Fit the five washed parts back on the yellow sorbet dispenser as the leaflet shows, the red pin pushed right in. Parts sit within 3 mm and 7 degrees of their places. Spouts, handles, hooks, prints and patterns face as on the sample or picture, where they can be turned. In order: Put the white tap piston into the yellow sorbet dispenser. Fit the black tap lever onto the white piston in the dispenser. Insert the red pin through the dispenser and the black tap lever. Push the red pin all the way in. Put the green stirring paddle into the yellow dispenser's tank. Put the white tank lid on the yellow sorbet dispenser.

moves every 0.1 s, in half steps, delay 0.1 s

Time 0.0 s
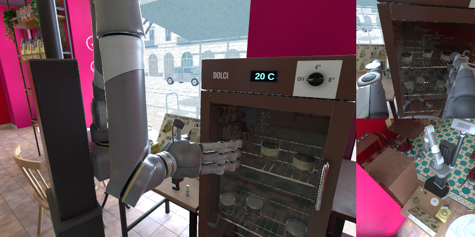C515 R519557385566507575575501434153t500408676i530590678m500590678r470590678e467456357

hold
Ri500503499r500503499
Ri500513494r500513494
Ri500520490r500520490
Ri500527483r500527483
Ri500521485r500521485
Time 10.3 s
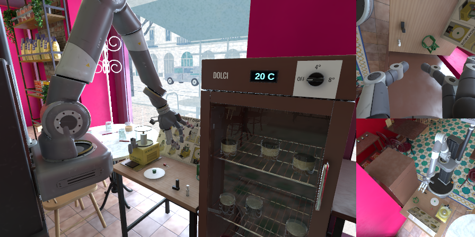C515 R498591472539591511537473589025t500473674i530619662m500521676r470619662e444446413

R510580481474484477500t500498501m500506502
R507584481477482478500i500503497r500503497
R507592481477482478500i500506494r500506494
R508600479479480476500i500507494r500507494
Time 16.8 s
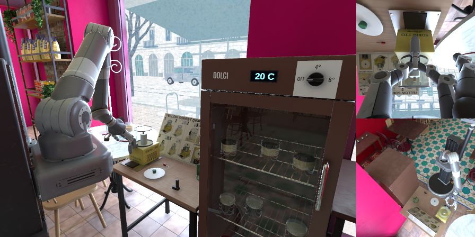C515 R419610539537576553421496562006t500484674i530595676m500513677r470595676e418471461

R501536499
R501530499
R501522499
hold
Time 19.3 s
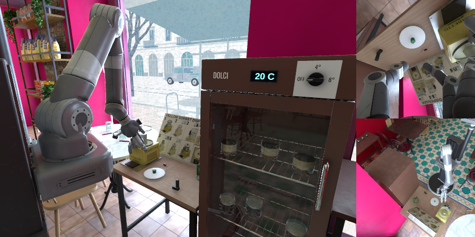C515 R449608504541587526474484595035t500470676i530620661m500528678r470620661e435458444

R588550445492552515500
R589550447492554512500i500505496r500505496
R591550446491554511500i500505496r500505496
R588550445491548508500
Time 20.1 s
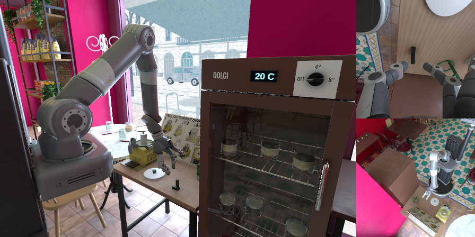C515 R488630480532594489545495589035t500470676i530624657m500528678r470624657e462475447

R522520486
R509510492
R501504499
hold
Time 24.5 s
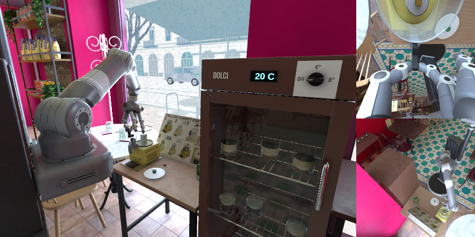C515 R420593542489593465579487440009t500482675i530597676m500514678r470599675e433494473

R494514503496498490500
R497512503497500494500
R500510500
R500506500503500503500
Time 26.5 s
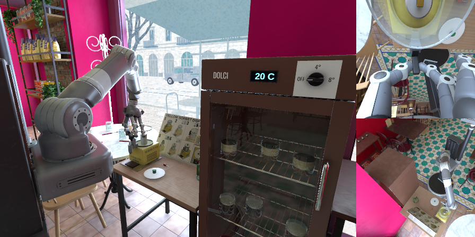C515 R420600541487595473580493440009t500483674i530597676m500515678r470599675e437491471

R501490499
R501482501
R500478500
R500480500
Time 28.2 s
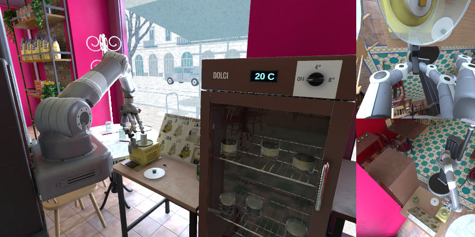C515 R419597542500593463579478444009t500483674i530597676m500515678r470599675e427496476

R504508496509500510500
R510508493513500515500
R510504493509500510500
R503500497504500504500
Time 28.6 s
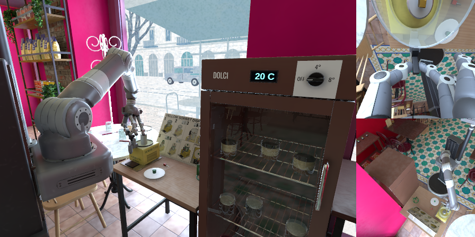C515 R420599541493595469581487442009t500483674i530597676m500515678r470599675e432493473

hold
hold
R501500499
hold
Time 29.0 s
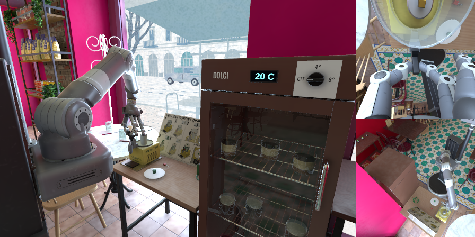C515 R420599541492595470581489442009t500483674i530597676m500515678r470599675e434492472

R500504500
R503508497503502500500
R503510497
R504514502
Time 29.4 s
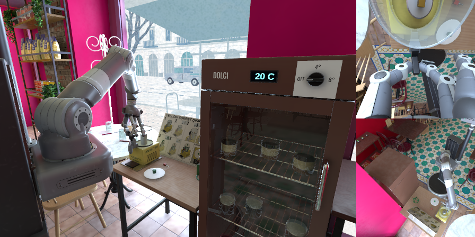C515 R420600541492595471580489442009t500483674i530597676m500515678r470599675e434492472

R504516502
hold
hold
hold
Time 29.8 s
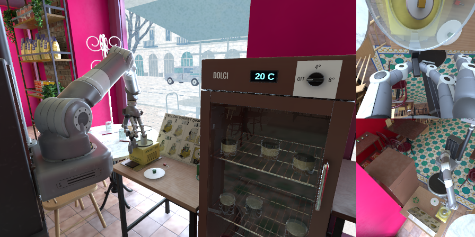C515 R420601541492595471581490442009t500483674i530597676m500515678r470599675e435492472

hold
R503494500t500519492m500465480
R503482500
R499476499
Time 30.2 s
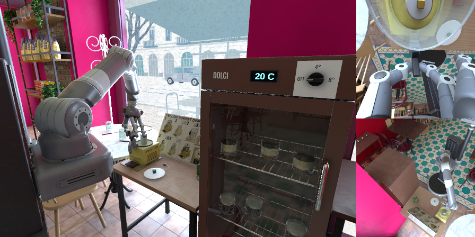C515 R421600541492595471580489442009t500482675i530597676m500515678r470599675e435492472

R499476499
R499484499
R500494500
hold
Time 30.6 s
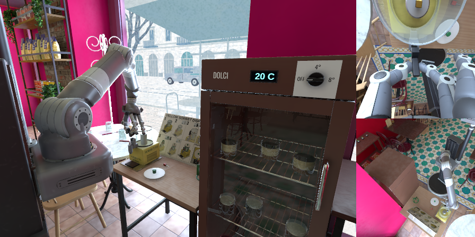C515 R420596541492596471580489441009t500482675i530597676m500515678r470599675e434489471

hold
R494506503492498491500
R488512505485498484500
R487516506488500484500
R496512504495500491500
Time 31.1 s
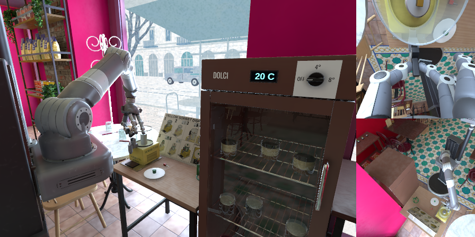C515 R419597541498594466580482443009t500482675i530597676m500515678r470599675e429494474

R501506499
R501506499503500503500
R503510497508500512500e535486488
R509508495512500516500e551476479
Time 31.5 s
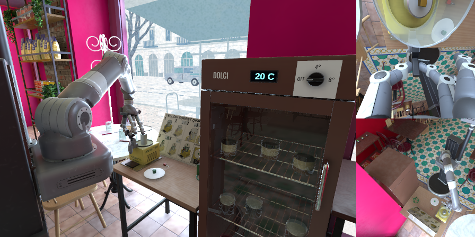C515 R419600542500594465579478443009t500482675i530597676m500515678r470599675e427496476

R512504495509500510500
R503500497504500504500
R497500500
hold
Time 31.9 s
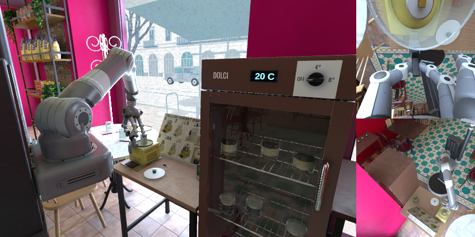C515 R420601541493595470581488442009t500482675i530597676m500515678r470599675e434493473

hold
hold
R501504499503504503500
R503510497504506504500
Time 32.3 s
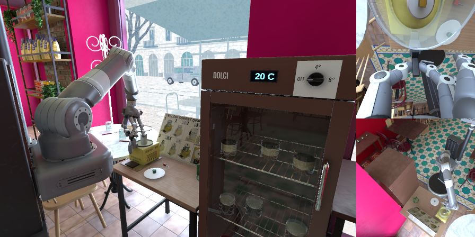C515 R420601541493595470581488442009t500482675i530597676m500515678r470599675e434493473

R506512500503504503500
R504516502
R504518502
Rt500520491m500466482
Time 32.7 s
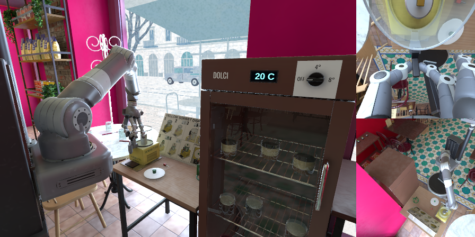C515 R420601541490596472579491440009t500482675i530597676m500515678r470599675e436492472

hold
hold
R504508504
R503500503
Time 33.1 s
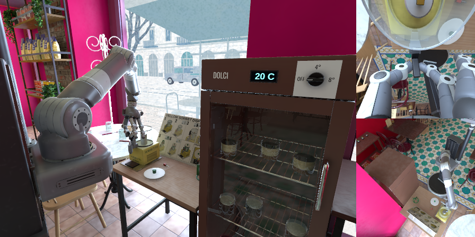C515 R420602540490596472579491440009t500483674i530597676m500515678r470599675e436492472

R501492501
R499486499
R497480497
R499482499
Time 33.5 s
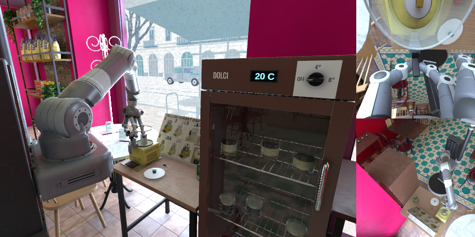C515 R420600541490596472579491440009t500482675i530597676m500515678r470599675e436491471

hold
R500498500
hold
hold
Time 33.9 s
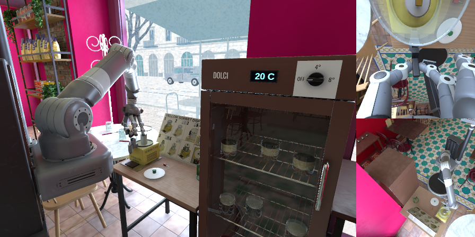C515 R420598541490596472579491440009t500482675i530597676m500515678r470599675e436490471

R494502503491498490500
R490504507484498479500
R490510507487498482500
R497510503493500490500
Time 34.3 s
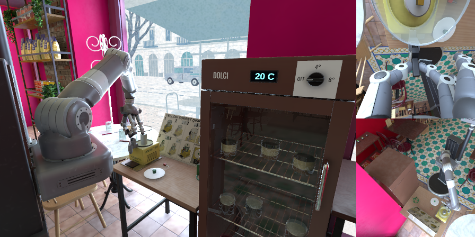C515 R418598541499594465578479442009t500482675i530597676m500515678r470599675e430494474

R501508499499500499500
R501506499503500503500
R504508496508500509500
R510508493512500516500
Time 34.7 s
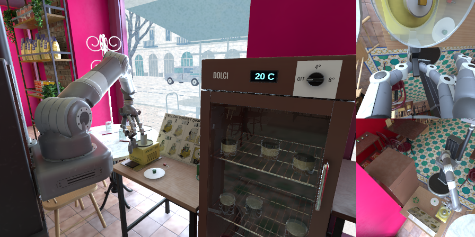C515 R418600541500594465578479442009t500482675i530597676m500515678r470599675e428496476

R509504495509500513500
R504502499504500504500
hold
R499500501
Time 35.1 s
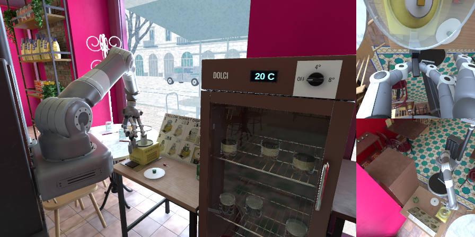C515 R420601541493595470580487441009t500482675i530597676m500515678r470599675e434493473

R500502500
R501506499503502503500
R503512497505502506500
R504516499
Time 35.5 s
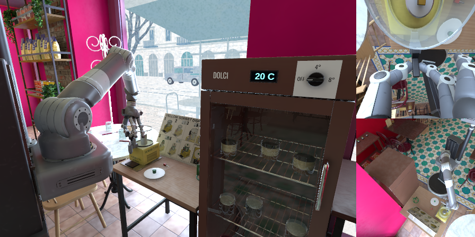C515 R419602540492595472579489440009t500482675i530597676m500515678r470599675e434492472

R504518502
hold
hold
hold
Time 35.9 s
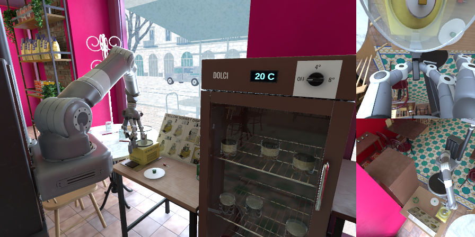C515 R419604540490596472579491440009t500483674i530597676m500515678r470599675e436492472

hold
R501494501
R501480501
R499472499
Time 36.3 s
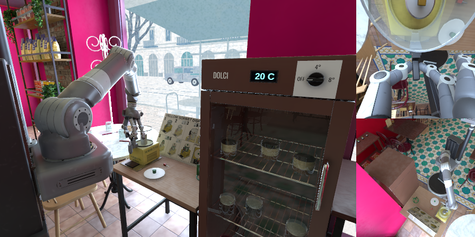C515 R420602541490596472579491440009t500482675i530597676m500515678r470599675e436492472

R500472497
R506480492
R519490485500498500500e516488488
R537498469499492499500e525480480
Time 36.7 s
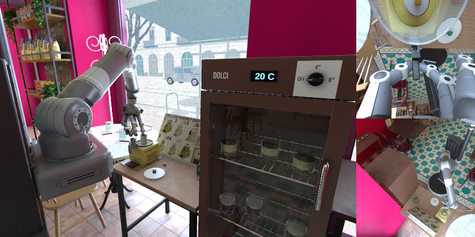C515 R420598540491596473579491440009t500482675i530597676m500515678r470599675e435489470

R556502455502486496500
R573510443503470492500
R582518432502452487500
R583522431501440483500
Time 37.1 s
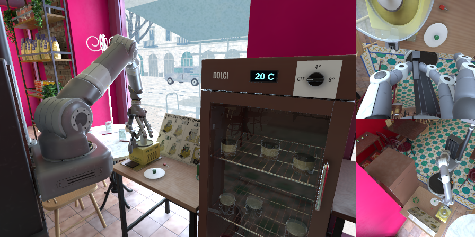C515 R434599529500596473588488455009t500482675i530597676m500515678r470599675e441482465

R582524432498432480500
R582530432491430478500e497474479
R580536434486430478500e498486489
R578546438481430479500
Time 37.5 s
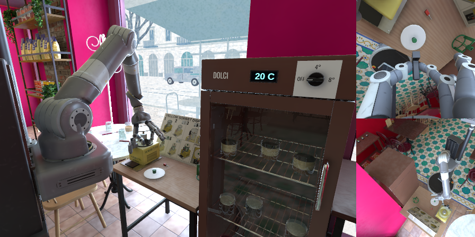C515 R453605514526594477596474504009t500482675i530597676m500515678r470599675e442474458

R574556439477432480500
R570566440473434482500
R567574440468434483500
R566576441466436483500
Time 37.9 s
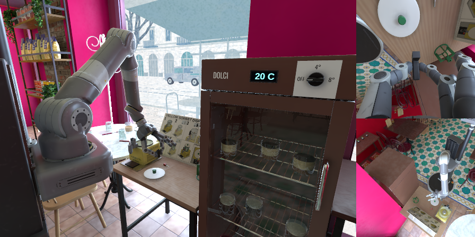C515 R470618501549585480577468555009t500482675i530597676m500515678r470599675e440476460

R566576441464440484500
R564576443465448485500e491566543
R561576442468456488500
R554570449476470492500
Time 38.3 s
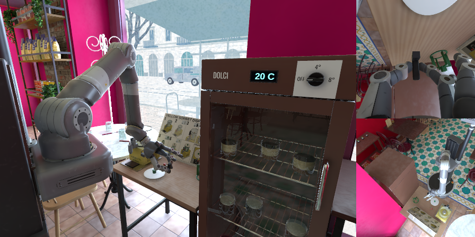C515 R484634488565574483544481588009t500482675i530597676m500515678r470599675e438487469

R545558460488484495500
R528542475495492497500
R515526487
R504512496
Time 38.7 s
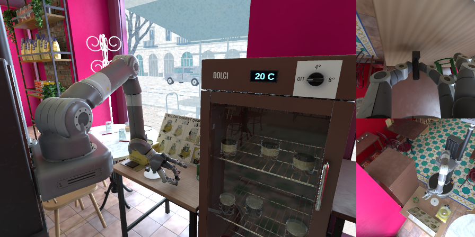C515 R492646480570570484532489594009t500482675i530597676m500515678r470599675e439499474

R501504499
hold
hold
R500504500
R501510501499500499500
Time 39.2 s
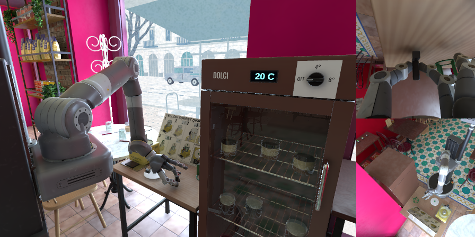C515 R493647480570570484532489594009t500482675i530597676m500515678r470599675e439501475

R501512501499500496500
R500510500499500496500
hold
R500502500
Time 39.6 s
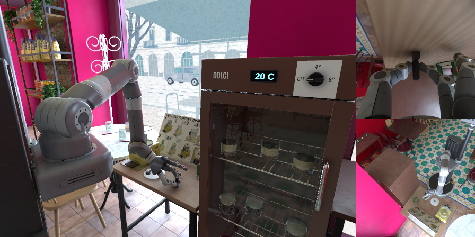C515 R493649480571568484532489594009t500482675i530597676m500515678r470599675e438504476

hold
hold
R500500500t500516493m500474488
Rt500505498m500491497
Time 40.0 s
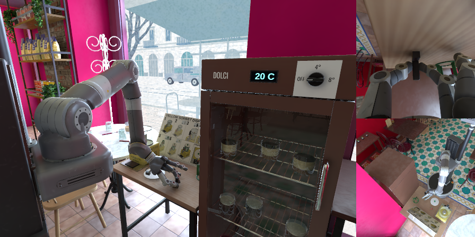C515 R493649480571568484532489594009t500482675i530597676m500515678r470599675e438504476

R501498499t500499500m500501500
R501496499t500498500m500502500
R501488499t500497500m500502500
R503472500t500496500m500503499
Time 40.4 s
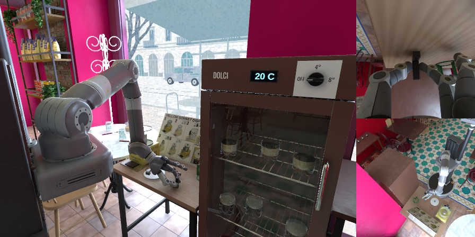C515 R493648480571568484532489594014t500481675i530597676m500518679r470599675e438504476

R506446497499500501500t500488500i500513492m500511499r500512492
R507422496498500504500t500490501i500517490m500510500r500519488
R509400495501502510500t500494501i500516490r500519487
R509388492502502517500i500516489r500513490
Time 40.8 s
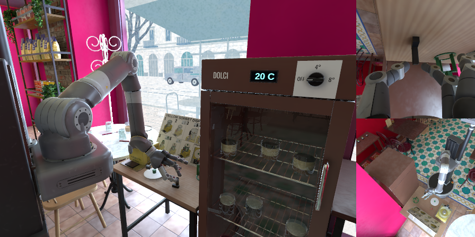C515 R494637480570569484532490594031t500472675i530607670m500526678r470610669e438493472

R503388489504502523500t500499500i500512491
R495394486504502526500i500508493r500505496
R483408481503502524500r500505496
R469424477504502523500i500503497r500505496
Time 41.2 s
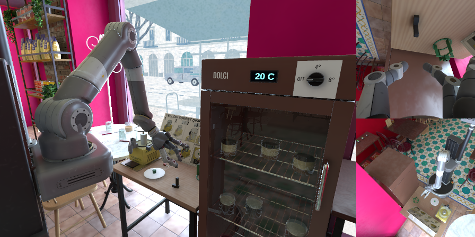C515 R494614477559580485534492594035t500470676i530623659m500528678r470620661e442467451

R449452473504502523500
R432480469504500523500i500505496
R433512474505500520500i500505496
R443540481505502520500i500503498
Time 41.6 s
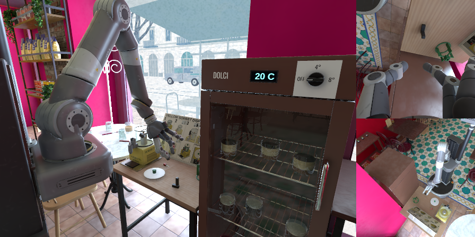C515 R483603472545589489535494593036t500469676i530622659m500528678r470624657e441454435

R468562494506502522500
R498572510507500520500
R531576523507500520500e579552526
R556580536507500523500e604566517
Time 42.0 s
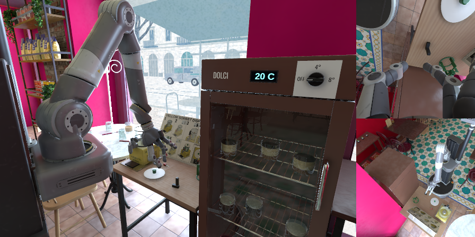C515 R476614470532595492536495593036t500469676i530624657m500528678r470625657e446458438

R567576539507500520500e602570508
R566564535506500513500
R549544528
R532526517504500502500
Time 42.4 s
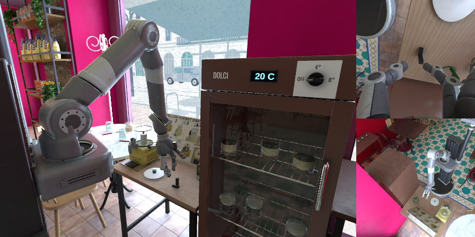C515 R488631478519598496537497593036t500469676i530625657m500528678r470625657e467473441

R516512509
hold
hold
hold
